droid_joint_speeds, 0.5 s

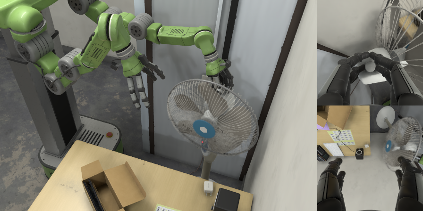R joints 13 39 87 19 119 158 13, 620 -295 1185, 49 0 -87, 0 100 0, 126, tips 18 -74 147, 18 74 147, -18 74 147, -18 -74 147. L joints -10 67 18 20 164 84 -133, 837 36 964, 53 -22 -82, -45 -89 -5, 0, tips 18 5 146, 18 -8 146, -18 -18 148, -18 20 146. Torso joints 590. Camera 926 -1044 1946, -24 65 -72, 94 35 0

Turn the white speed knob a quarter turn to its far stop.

[0.00, 0.00, 0.00, 0.00, 0.00, 0.00, 0.00, 0.00, 0.000, 0.000, 0.000, 0.000, 0.000, 0.000, 0.000, 0.000, 0.000, 0.000, 0.000, 0.000, 0.00, 0.00, -0.01, 0.00, 0.00, 0.00, 0.00, 0.36, 0.000, 0.090, 0.004, 0.000, -0.086, 0.003, 0.000, -0.076, 0.003, 0.000, 0.071, 0.002, 0.000]
